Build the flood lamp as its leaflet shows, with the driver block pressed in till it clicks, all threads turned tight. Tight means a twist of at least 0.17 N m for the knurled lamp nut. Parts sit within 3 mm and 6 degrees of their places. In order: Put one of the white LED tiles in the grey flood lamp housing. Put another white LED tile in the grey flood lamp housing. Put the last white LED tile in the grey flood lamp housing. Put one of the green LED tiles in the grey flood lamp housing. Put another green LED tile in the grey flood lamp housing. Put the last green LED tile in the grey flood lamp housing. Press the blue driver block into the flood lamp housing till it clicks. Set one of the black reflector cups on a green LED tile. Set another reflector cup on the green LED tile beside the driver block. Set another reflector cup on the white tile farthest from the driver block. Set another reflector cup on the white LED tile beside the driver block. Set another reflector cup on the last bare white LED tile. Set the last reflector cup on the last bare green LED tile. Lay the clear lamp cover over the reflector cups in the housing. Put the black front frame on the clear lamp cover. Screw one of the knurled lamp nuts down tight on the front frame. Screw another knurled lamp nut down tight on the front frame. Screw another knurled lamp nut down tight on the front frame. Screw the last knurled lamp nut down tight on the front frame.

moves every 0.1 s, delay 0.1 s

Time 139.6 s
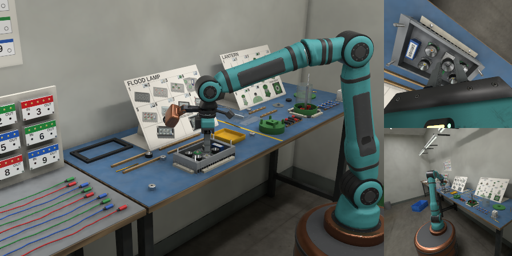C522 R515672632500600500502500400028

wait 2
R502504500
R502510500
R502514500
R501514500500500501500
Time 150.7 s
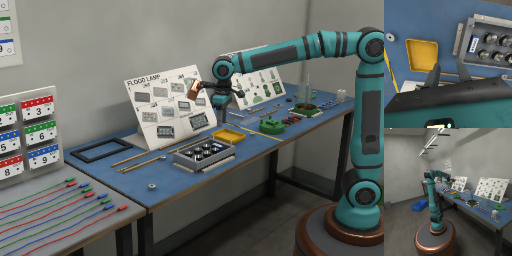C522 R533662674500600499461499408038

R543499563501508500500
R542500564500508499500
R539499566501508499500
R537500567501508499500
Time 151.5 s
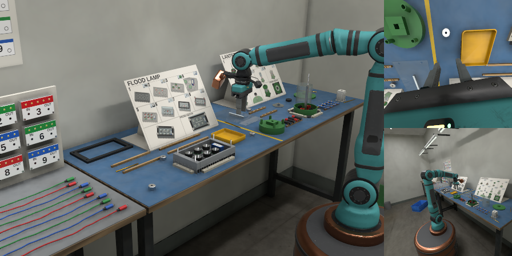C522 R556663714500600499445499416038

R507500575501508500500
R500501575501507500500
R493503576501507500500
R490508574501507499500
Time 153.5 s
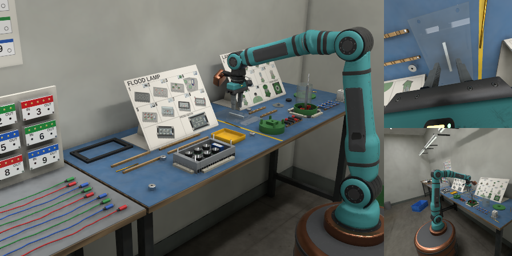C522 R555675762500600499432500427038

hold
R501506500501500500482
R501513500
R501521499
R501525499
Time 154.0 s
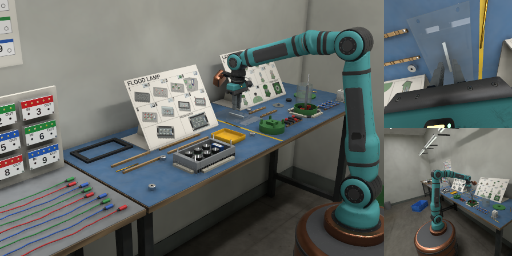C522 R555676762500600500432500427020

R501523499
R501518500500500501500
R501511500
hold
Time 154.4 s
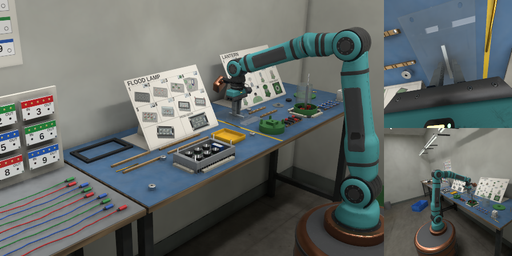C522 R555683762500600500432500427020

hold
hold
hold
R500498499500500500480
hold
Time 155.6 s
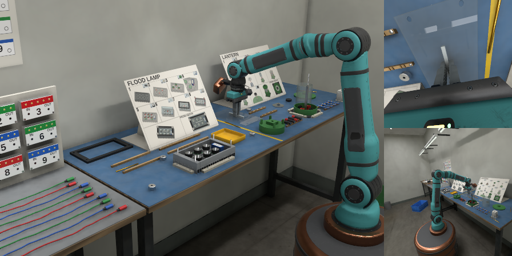C522 R555685762500600500432500427007

R501460497
R502446493500498500500
R505438481500494500500
R508438467500490500500
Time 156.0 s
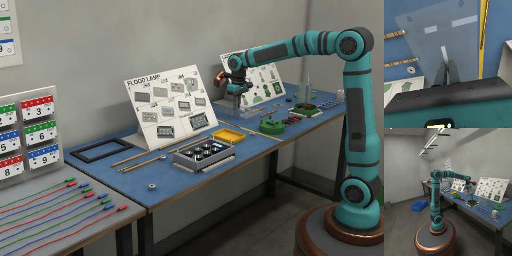C522 R556674761500600500432500427007

R512445452500486500500
R515455440500483500500
R516466433500480500500
R514474428500478500500
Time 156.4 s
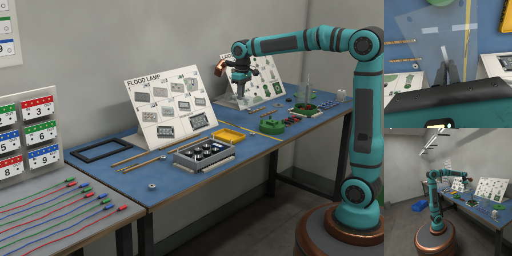C522 R559658747500600501444500417007

R507480425500477500500
R500486424499475500500
R491490424499474500500
R484495424499474500500
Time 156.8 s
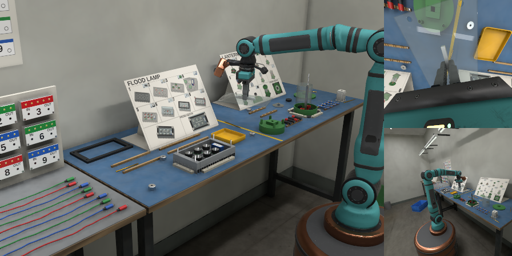C522 R561652725500600501466501406007

R477498425499474500500
R472501427499473500500
R468502428499473500500
R465504430499473500500
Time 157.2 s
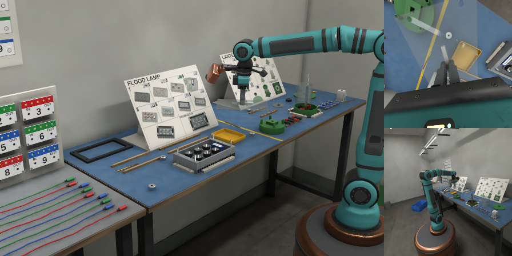C522 R554651703500600501493501400007

R463505431499474500500
R460507432499474500500
R459508433499474500500
R457509434499474500500
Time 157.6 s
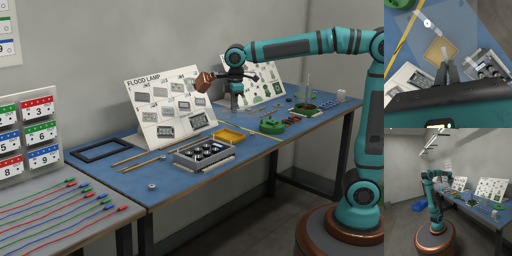C522 R543653682500600501521501402007

R457509435499474500500
R456509435499474500500
R457510435499474500500
R457511435499475500500
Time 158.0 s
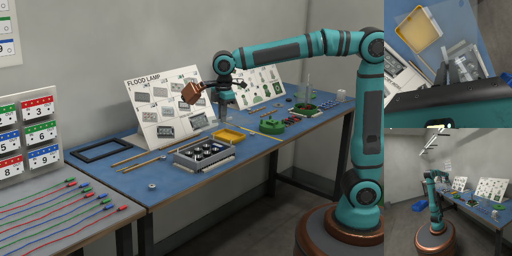C522 R529656662501600501547501412007

R459513438499476500500
R463515444499478501500
R472518458499483501500
R482518472499489501500
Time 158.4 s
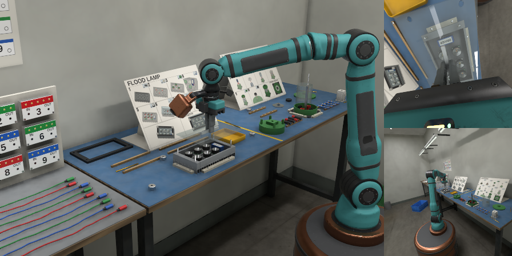C522 R517660644501600501568500427007

R491513486
hold
R499502498500499500500
hold
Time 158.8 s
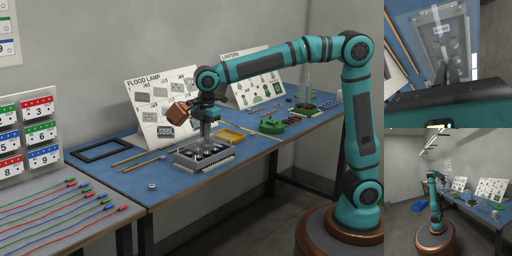C522 R513665639500600500573500432007

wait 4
R502498500
hold
hold
R502503501500501500500
R502508501500502500500
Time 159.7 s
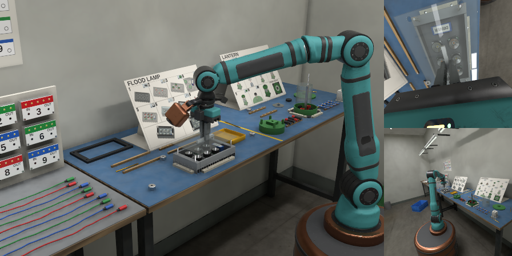C522 R513665638500600500573500432007

R502509501
R502508500
R502506500
R502506500
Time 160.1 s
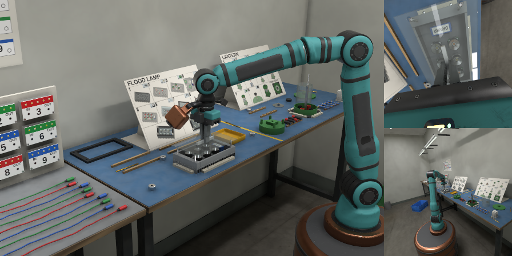C522 R513667639500600500572500431007

R501510500
R501513500
R501513500
R501511500
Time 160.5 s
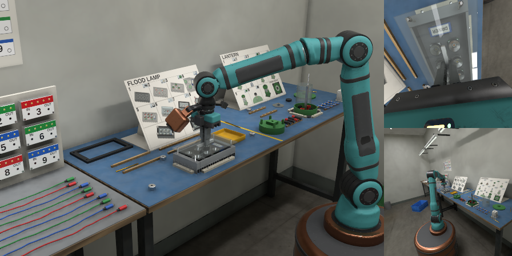C522 R514671639500600500572500431007

hold
hold
R501500500
hold
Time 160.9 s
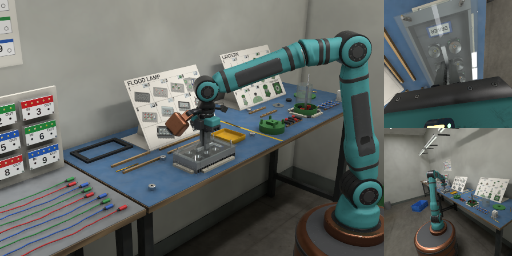C522 R514674639500600500572500431007

hold
hold
R502499500500500500512
hold
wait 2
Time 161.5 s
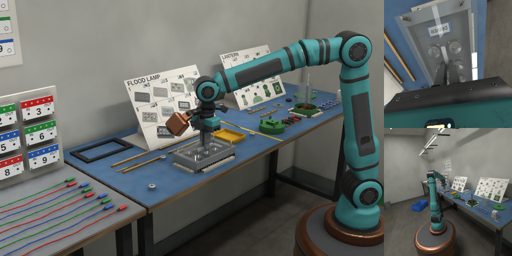C522 R514674639500600500572500431007

hold
hold
hold
hold
hold
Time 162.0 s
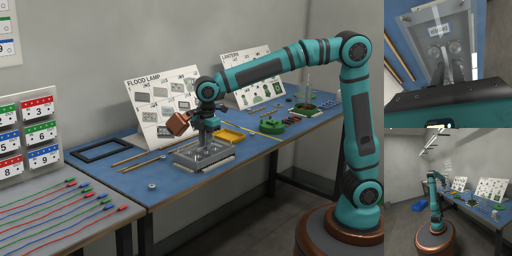C522 R514674639500600500572500431019

hold
R501492501
R501484501
R501473500
R501466500
R501467500
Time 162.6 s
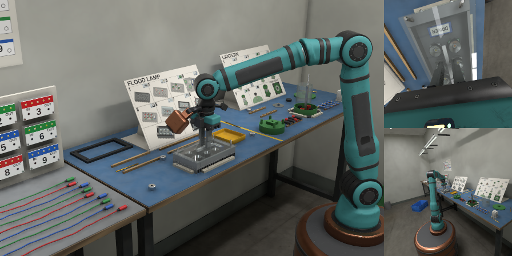C522 R514671639500600500572500431019

R501472500
R501482500
R501490500
hold
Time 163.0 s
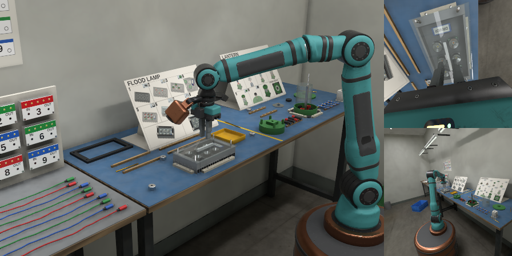C522 R514662639500600500572500431019

hold
hold
B500503500
B501512500
B501525500
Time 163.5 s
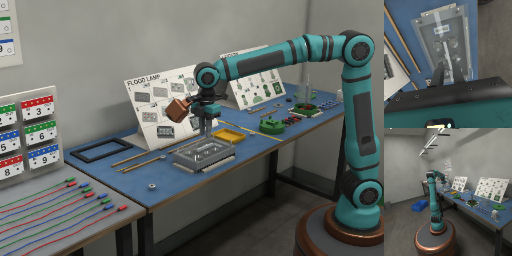C522 R513661639500600500572500431019

B502540500
B502551500
B503560500
B503566500
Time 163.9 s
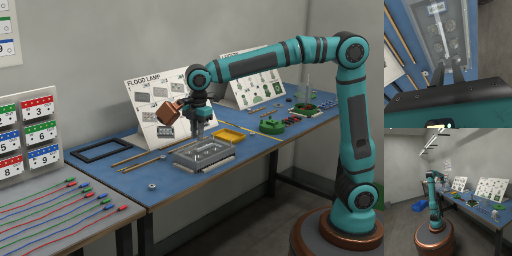C522 R504661629500600500572500431019

B503569500
B503568500
B503564500
B502557500
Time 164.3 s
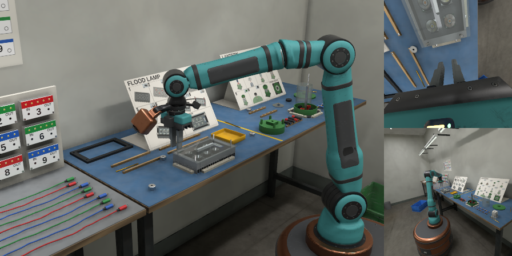C522 R485662609500600500572500431019

B502547500
B501535500
B501521500
hold
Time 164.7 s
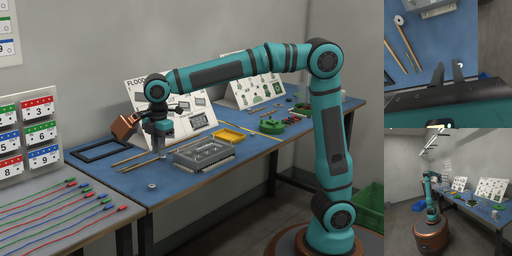C522 R471661595500600500572500431019

hold
hold
hold
hold
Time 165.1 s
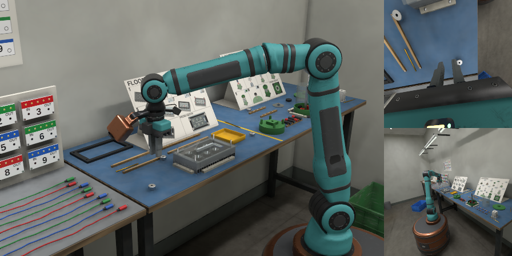C522 R470661594500600500572500431019

hold
hold
R496499506
R489499513
R478499525
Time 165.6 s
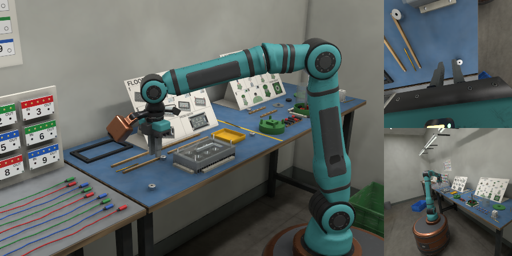C522 R469661595500600500572500431019

R469499536
R461499545500501500500
R457500550
R454500553
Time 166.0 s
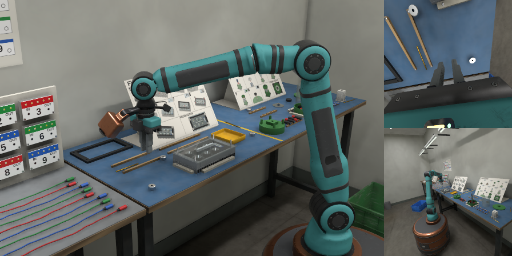C522 R460662605500600500572499430019

R454500554
R453500554501501501500
R453500554
R453500554
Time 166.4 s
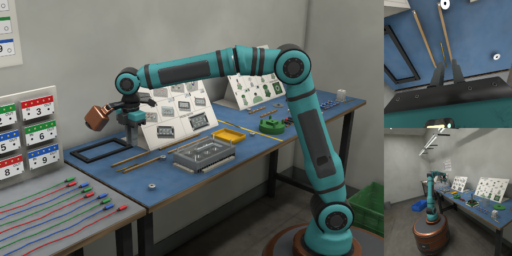C522 R447662619501600500571499430019

R453502554500501500500
R453506553
R455512552
R461522544
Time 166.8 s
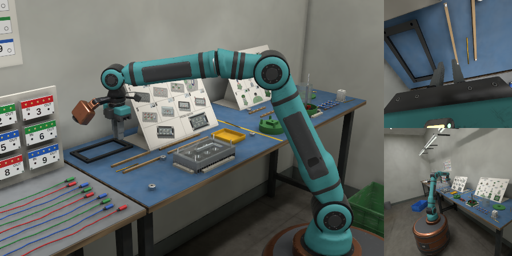C522 R430663638501600499570499429019

R470531536501501501500
R481533523
R491528512
R497517505
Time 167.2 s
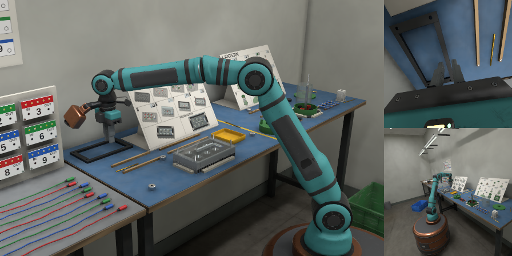C522 R421672649501600500570499428019

R500508501
hold
hold
hold
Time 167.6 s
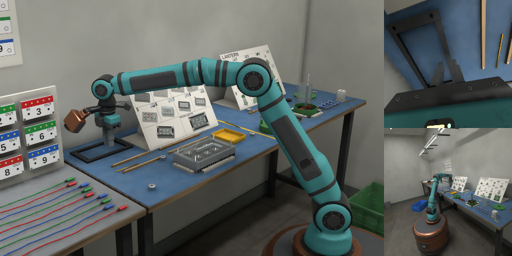C522 R420676649500600500570500428019

hold
R502505500500499500506
R503511500500498500500
R503519500
R502523500499498500500
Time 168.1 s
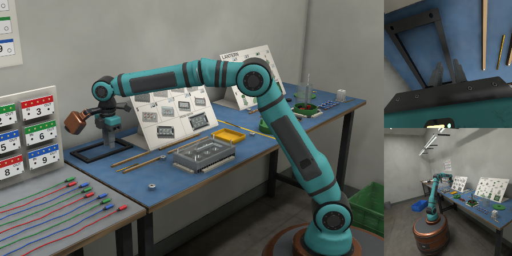C522 R420678649500600500571500429025

R502522500
R502518500
R502511500
hold
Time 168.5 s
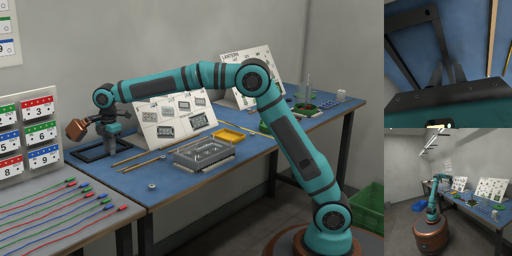C522 R421685649500600499571499430025

hold
hold
hold
R501498500500500500474
hold
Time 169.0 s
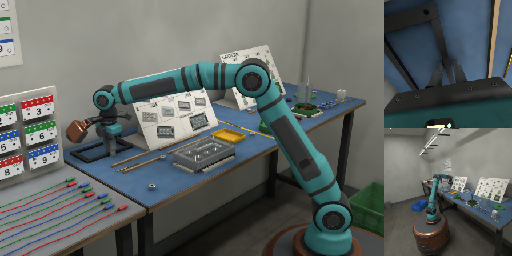C522 R421686649500600499571499430025

hold
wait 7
R501489500
R501478499
R502459498
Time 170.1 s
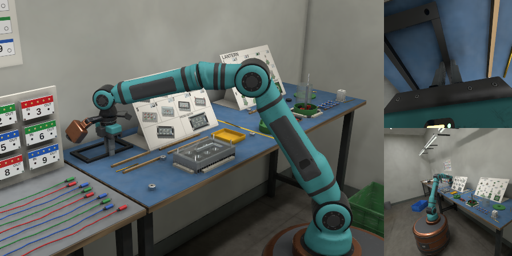C522 R421685649501600499571499430013

R505445496
R512437487
R521436477
R531442465
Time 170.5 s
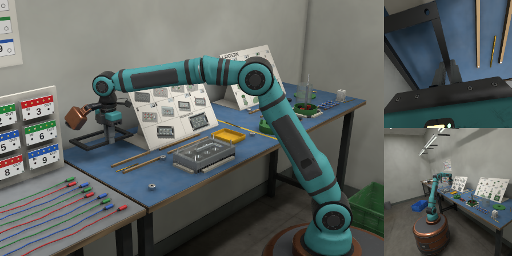C522 R422670647501600499571499430013

R539451457
R547462453500499500500
R553470452
R561478458
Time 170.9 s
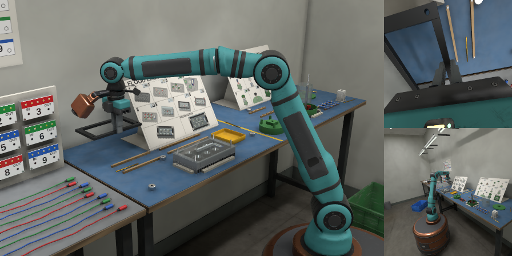C522 R434656634500600500572499430013

R567483466
R573489476
R576493484
R578498492500499500500
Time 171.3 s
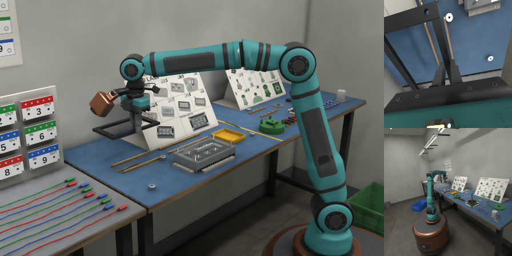C522 R454651624500600500572499431013

R578501498
R579503503
R579505506
R578506508
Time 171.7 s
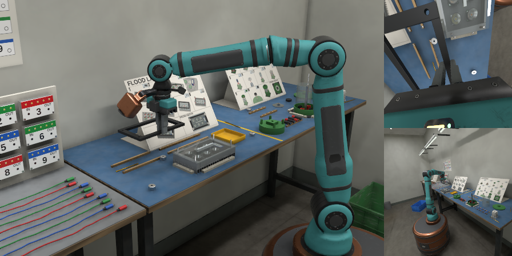C522 R477652623500600499573499431013

R578507509
R578508510
R577509511500499500500
R574511510
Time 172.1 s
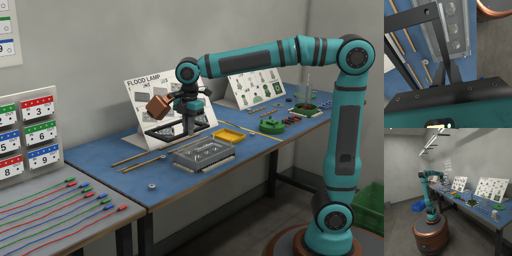C522 R501654626500600499573499431013

R568513509
R552516507
R535517505
R518513502
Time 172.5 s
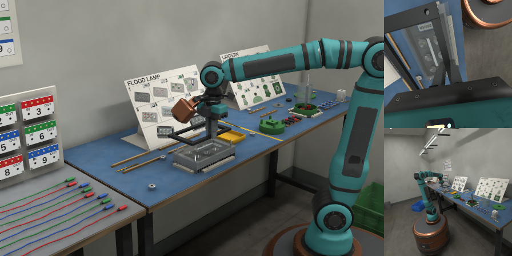C522 R520659629500600499573499432013

hold
hold
hold
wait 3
R500499500
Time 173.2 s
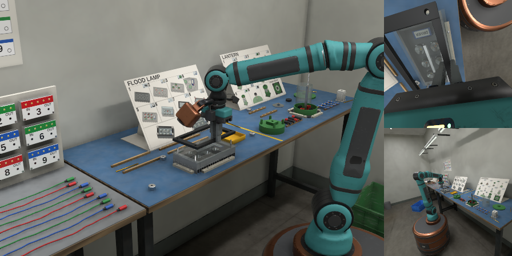C522 R523662629500600499573499432013

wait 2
R501506500500501500500
R502513500500502500500
R502518501
R502519501
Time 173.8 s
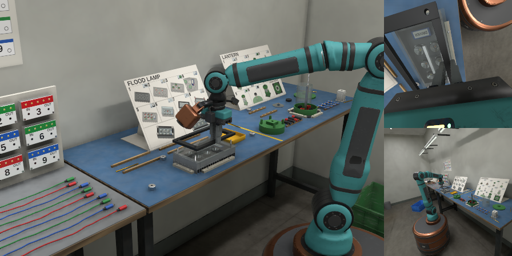C522 R523664629501600499573499431013

R502514501
R501509500
R501505500
R501505499
